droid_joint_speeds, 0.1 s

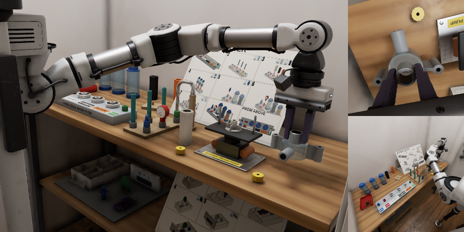R joints 24 109 94 61 72 95 -85, 600 -525 104, 0 0 -100, 0 100 0, 29. Torso joints 549. Base. Camera -127 -758 365, 73 61 -31, 65 -76 5

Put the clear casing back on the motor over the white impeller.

[0.17, 0.26, -0.09, -0.45, -0.11, 0.37, 0.20, 0.84, 0.000, 0.000, 0.000, 0.00]
